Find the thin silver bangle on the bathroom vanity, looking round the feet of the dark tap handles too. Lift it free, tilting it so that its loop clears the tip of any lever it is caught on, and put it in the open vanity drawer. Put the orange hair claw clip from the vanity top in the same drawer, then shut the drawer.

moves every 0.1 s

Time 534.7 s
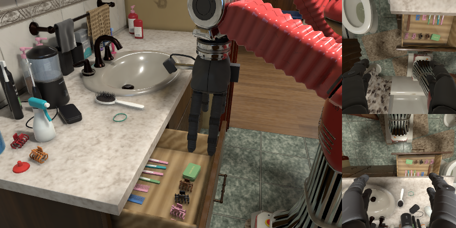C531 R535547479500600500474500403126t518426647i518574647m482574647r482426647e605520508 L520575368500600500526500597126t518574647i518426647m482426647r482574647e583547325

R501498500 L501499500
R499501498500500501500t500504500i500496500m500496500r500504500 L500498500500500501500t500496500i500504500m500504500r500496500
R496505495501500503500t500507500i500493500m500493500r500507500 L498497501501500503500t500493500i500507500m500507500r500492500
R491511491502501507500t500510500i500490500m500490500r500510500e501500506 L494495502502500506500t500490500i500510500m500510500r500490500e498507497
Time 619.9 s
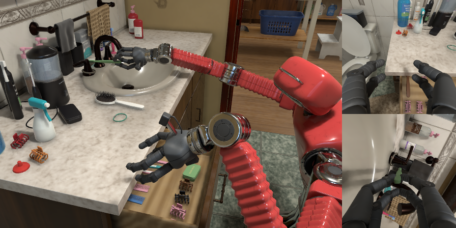C531 R436614569404518521476409466006t518488647i518510646m482505645r482496645e571629559 L483609380418553522526500597062t518539647i518461647m482461647r482539647e562636319

R503511505516499494500i502456466e503498504
R502509503516498494500i502456466e503496503
R502505502516498494500t500531481i502456466
R502504501517498494500i502456466
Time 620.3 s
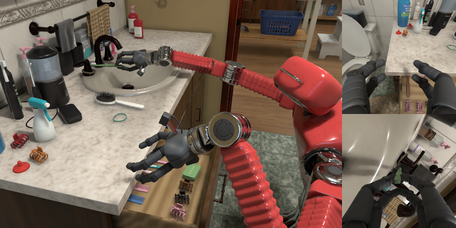C531 R437619571405521524469423445006t518488647i518510646m482505645r482496645e572628561 L483609380418553522526500597062t518539647i518461647m482461647r482539647e562636319

R501502500517498494500i502457466
R501501500516499494500i502457466
R501501500515499495500i502457466
R501501499515498495500t501532481i502457466
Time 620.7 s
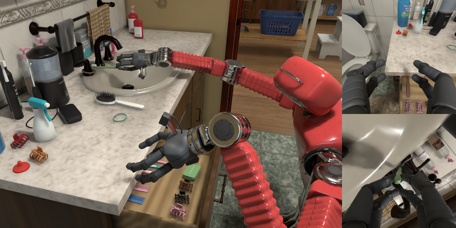C531 R437620571406523527465441427006t517488647i518510646m482505645r482496645e572626560 L483609380418553522526500597062t518539647i518461647m482461647r482539647e562636319

R501501500513499496500i502457466
R501499500510499497500i502457466
R501499500506499498500i502457466
R501498500502500499500i502457467
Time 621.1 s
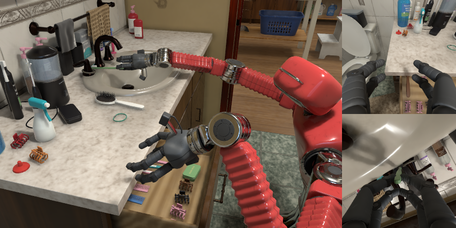C531 R437621571407523528464452420006t518488647i518510646m482505645r482496645e572626560 L483609380418553522526500597062t518539647i518461647m482461647r482539647e562636319

Ri502457467
Ri502457467
Ri502457467
Ri502457467
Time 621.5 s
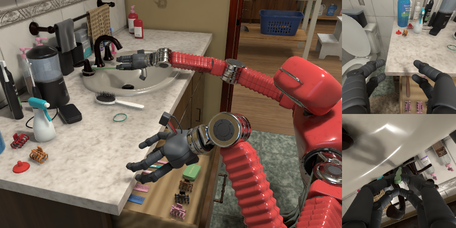C531 R437621571407523529464452420006t518488647i518510646m482505645r482496645e572625559 L483609380418553522526500597062t518539647i518461647m482461647r482539647e562636319

Ri502457467
Ri502457467
R501499499i502457467
R501500499502500500500i502457467
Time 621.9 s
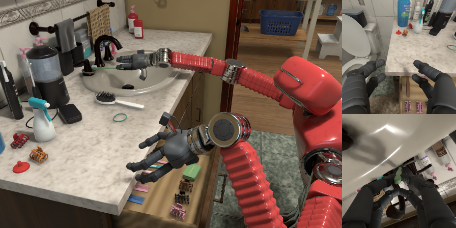C531 R437621571407523529464452420006t518488647i518510646m482505645r482496645e572625560 L483609380418553522526500597062t518539647i518461647m482461647r482539647e562636319

R501500499504500500500i502457467
R501501497506500500500i502457467
R500502496508500501500i502457467
R500502496507500501500i502457467
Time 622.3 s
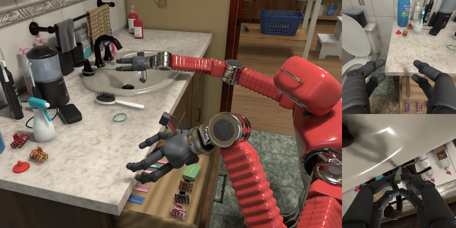C531 R437623570407520531464460416006t518488647i518510646m482505645r482496645e572626560 L483609380418553522526500597062t518539647i518461647m482461647r482539647e562636319

R500501496505500500500i502457467
R500499496i502457467
R499498495500500501500i502457467
R499498496498500501500t500532480i502457467
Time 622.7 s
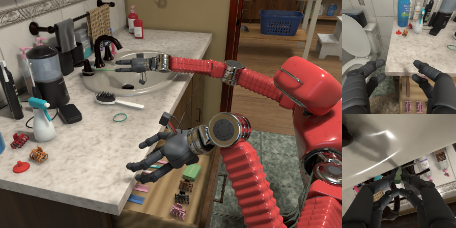C531 R436623568407519531464462415006t518488647i518510646m482505645r482496645e571627560 L483609380418553522526500597062t518539647i518461647m482461647r482539647e562636319

R500498497496500501500i502457467
R501498499492501503500i502457467
R501498500489501504500i502457468e500501501
R501498501487501504500i502457468
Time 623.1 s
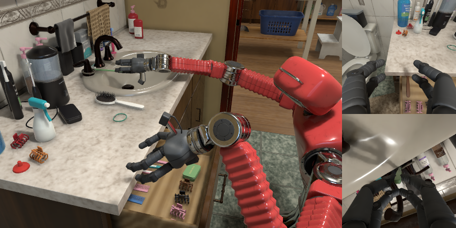C531 R436623568406519530465450421006t518488647i518510646m482505645r482496645e571628559 L483609380418553522526500597062t518539647i518461647m482461647r482539647e562636319

R501497501487501505500i502457468
R501499501487502505500i502457468
R501499500486502505500i501457468
R501497499485501505500i501457468
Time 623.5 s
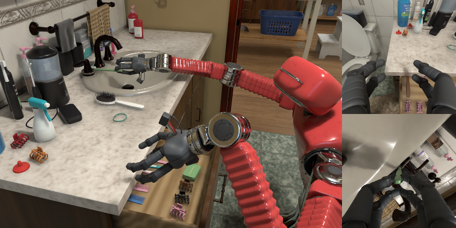C531 R436623568406518528467432434006t518488647i518510646m482505645r482496645e571630560 L483609380418553522526500597062t518539647i518461647m482461647r482539647e562636319

R501497500485501506500i501457468
R501498500485501506500i501457468
R501498499486501506500i501457468
R501497500486502505500i501457468
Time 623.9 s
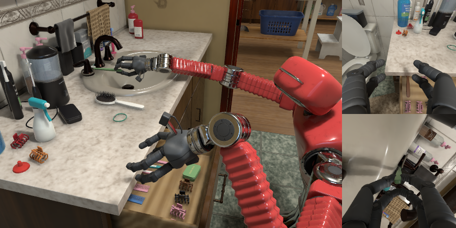C531 R436623568405517526472419449006t518488647i518510646m482505645r482496645e571633561 L483609380418553522526500597062t518539647i518461647m482461647r482539647e562636319

R501497500485502505500i501457468
R501497499485501506500i501457468e501504502
R501499498485501506500i501457468
R501498498486502505500i501457468
